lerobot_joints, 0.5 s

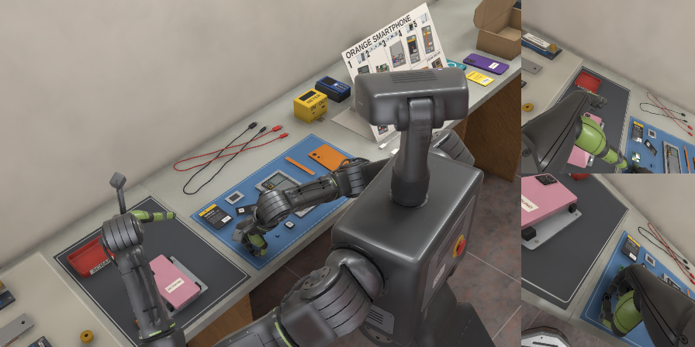R joints 47 13 -67 109 20 -108 80, 415 3 5, -14 3 -99, 97 -18 -14, 3, tips 18 33 107, 18 59 108, 7 43 73, -10 40 65, -21 39 58. L joints 47 41 -17 103 68 -86 78, 541 193 228, 3 -83 -56, -88 -29 38, 96, tips 15 12 123, 21 -106 124, 4 -106 125, -13 -107 122, -28 -104 102. Torso joints 435. Base. Camera -269 730 1148, 49 -57 -66, -80 -60 -8
{"right_j1.pos": 46.5, "right_j2.pos": 12.6, "right_j3.pos": -67.1, "right_j4.pos": 109.2, "right_j5.pos": 20.4, "right_j6.pos": -108.3, "right_j7.pos": 80.0, "right_grip.pos": 3, "right_thumb_x.pos": 17.7, "right_thumb_y.pos": 32.8, "right_thumb_z.pos": 106.6, "right_index_x.pos": 18.2, "right_index_y.pos": 58.6, "right_index_z.pos": 108.0, "right_middle_x.pos": 6.6, "right_middle_y.pos": 43.4, "right_middle_z.pos": 72.6, "right_ring_x.pos": -9.7, "right_ring_y.pos": 40.1, "right_ring_z.pos": 64.6, "right_little_x.pos": -21.1, "right_little_y.pos": 39.3, "right_little_z.pos": 58.1, "left_j1.pos": 46.8, "left_j2.pos": 41.0, "left_j3.pos": -16.7, "left_j4.pos": 103.3, "left_j5.pos": 68.5, "left_j6.pos": -85.6, "left_j7.pos": 78.5, "left_grip.pos": 100, "left_thumb_x.pos": 15.0, "left_thumb_y.pos": 12.0, "left_thumb_z.pos": 123.1, "left_index_x.pos": 21.1, "left_index_y.pos": -105.7, "left_index_z.pos": 124.2, "left_middle_x.pos": 4.0, "left_middle_y.pos": -106.2, "left_middle_z.pos": 125.3, "left_ring_x.pos": -12.6, "left_ring_y.pos": -106.9, "left_ring_z.pos": 121.5, "left_little_x.pos": -28.2, "left_little_y.pos": -104.4, "left_little_z.pos": 102.2, "t1.pos": 435.1, "forward.pos": 0.0, "left.pos": 0.0, "turn_left.pos": 0.0}

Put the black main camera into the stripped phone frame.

{"right_j1.pos": 47.8, "right_j2.pos": 12.4, "right_j3.pos": -66.4, "right_j4.pos": 109.9, "right_j5.pos": 21.7, "right_j6.pos": -109.9, "right_j7.pos": 80.0, "right_grip.pos": 0, "right_thumb_x.pos": 17.6, "right_thumb_y.pos": 37.3, "right_thumb_z.pos": 104.6, "right_index_x.pos": 19.2, "right_index_y.pos": 53.5, "right_index_z.pos": 106.2, "right_middle_x.pos": 6.6, "right_middle_y.pos": 43.4, "right_middle_z.pos": 66.9, "right_ring_x.pos": -9.6, "right_ring_y.pos": 40.0, "right_ring_z.pos": 59.3, "right_little_x.pos": -20.9, "right_little_y.pos": 40.0, "right_little_z.pos": 53.9, "left_j1.pos": 46.9, "left_j2.pos": 41.0, "left_j3.pos": -16.7, "left_j4.pos": 103.3, "left_j5.pos": 68.5, "left_j6.pos": -85.7, "left_j7.pos": 78.5, "left_grip.pos": 100, "left_thumb_x.pos": 15.0, "left_thumb_y.pos": 11.9, "left_thumb_z.pos": 123.1, "left_index_x.pos": 21.1, "left_index_y.pos": -105.6, "left_index_z.pos": 124.2, "left_middle_x.pos": 4.0, "left_middle_y.pos": -106.2, "left_middle_z.pos": 125.3, "left_ring_x.pos": -12.6, "left_ring_y.pos": -106.9, "left_ring_z.pos": 121.5, "left_little_x.pos": -28.2, "left_little_y.pos": -104.4, "left_little_z.pos": 102.2, "t1.pos": 434.7, "forward.pos": -0.1, "left.pos": -0.1, "turn_left.pos": 0.0}
